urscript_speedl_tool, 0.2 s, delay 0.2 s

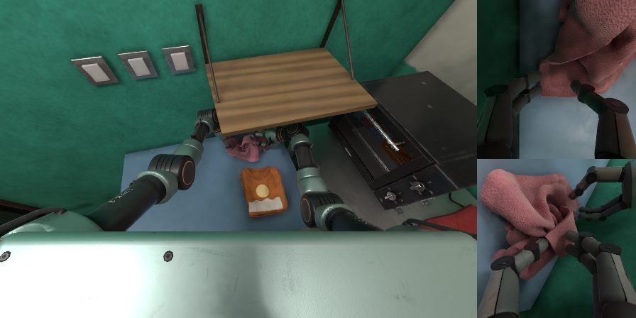R 88 678 498, -64 69 33, -61 -72 33, 25, tips 0 -21 145, 12 20 147, -12 21 147. L -55 724 526, 30 94 17, 24 10 -97, 41, tips 0 29 145, 12 -29 147, -12 -28 147. Base. Head 0 60. Camera 755, 0 87 50, 100 0 0

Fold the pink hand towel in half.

speedl(in_tool([0.000, 0.000, 0.000, 0.00, 0.00, 0.00]), a=5) # right
rq_move(216) # right
set_thumb([0.000, 0.021, 0.000]) # right
set_index([0.000, -0.026, 0.003]) # right
set_middle([0.000, -0.023, 0.003]) # right
speedl(in_tool([0.000, 0.000, 0.000, 0.00, 0.00, 0.00]), a=5) # left
rq_move(172) # left
set_thumb([0.000, 0.000, 0.000]) # left
set_index([0.000, 0.000, 0.000]) # left
set_middle([0.000, 0.000, 0.000]) # left
set_base([0.000, 0.000, 0.00])
set_head([0.00, 0.00])
